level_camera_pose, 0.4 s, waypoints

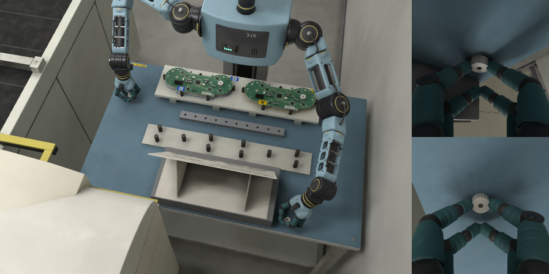R -384 1517 1096, -2 99 -10, 98 0 -22, 17, tips 18 -16 130, 19 17 131, -19 5 126, -19 -6 126. L 253 1508 519, -49 85 -20, 38 0 -93, 17, tips 19 15 130, 19 -18 131, -19 -5 126, -19 5 127. Base. Camera 1526, -2 86 50, 100 3 0
R404879524498599490598500478017t500500500i500500500m500500500r500500500 L563877380451585480538500407017t500500500i500500500m500500500r500500500 B500500500

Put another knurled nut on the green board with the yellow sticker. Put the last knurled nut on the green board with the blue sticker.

R404873524498599490598500478002t500514495i500477490m500491496r500509496 L565868380451585480538500407002t500488496i500522491m500508496r500492496
